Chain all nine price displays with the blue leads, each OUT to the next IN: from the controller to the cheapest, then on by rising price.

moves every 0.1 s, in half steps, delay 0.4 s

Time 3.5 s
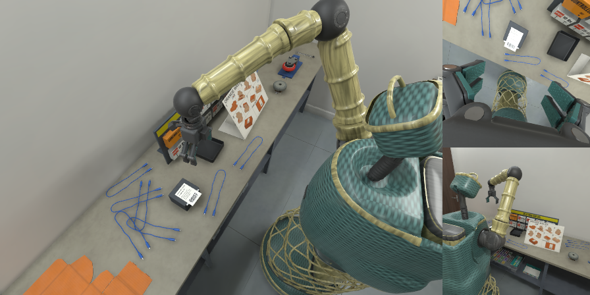C554 R475664369499600499541501591112e578579423

hold
R500496500
R500484500e500484500
R500468500e500468500
R502456499e500458500
R502448499e503456498
R500450500e502456499
R499454498e500458500
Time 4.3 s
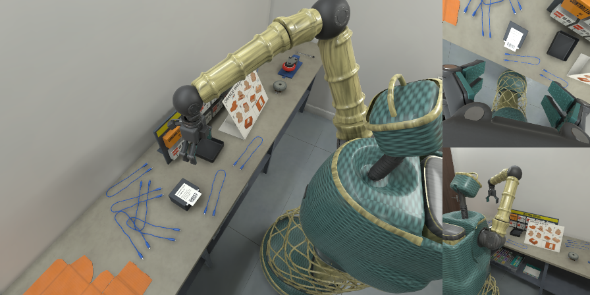C554 R475662369499600499541501591112e578578423

R499460498e500458500
R500460500e500458500
R502460499e500458500
R502458499e500458500
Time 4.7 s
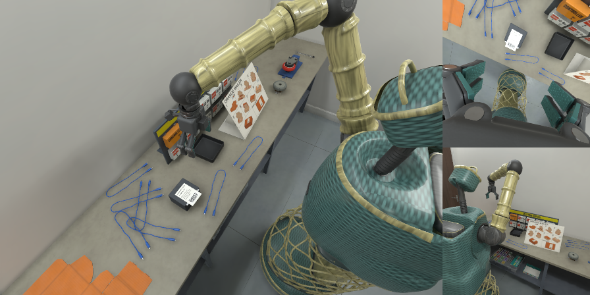C554 R475651369499600499541501591112e579569422

R500458500e500458500
R500466500e498460501
R500480500e496470501
hold
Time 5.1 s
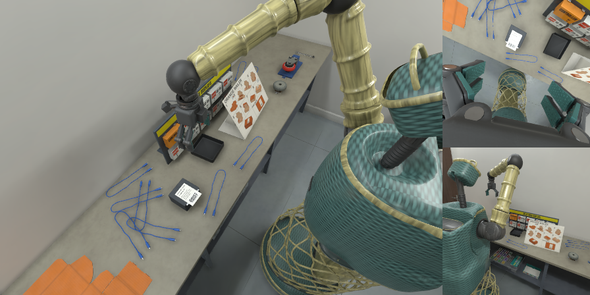C554 R475643369499600499541501591112e579560422

hold
hold
hold
hold
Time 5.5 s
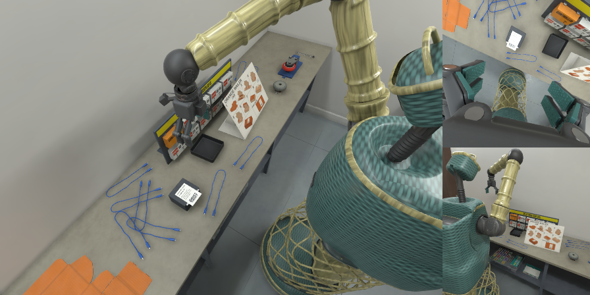C554 R475636369499600499541501591112e578552423

R503502508500500500460
R506504523500500500460
R510510546500500500460
R516514569500500500460
R522518592498496501464e532510570
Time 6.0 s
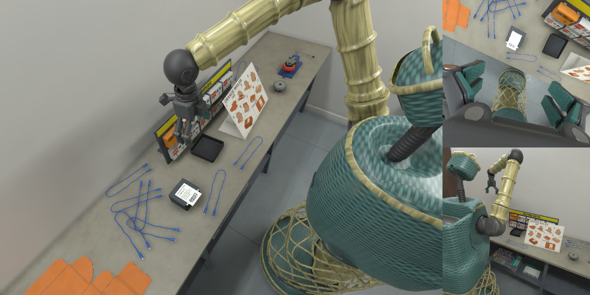C554 R475637369499600499541501591112e578552423

R528522607497490502500e540520589
R530526616494482502500e544530601
R529526619494476502500e545540607
R529526616491472501500e546548612
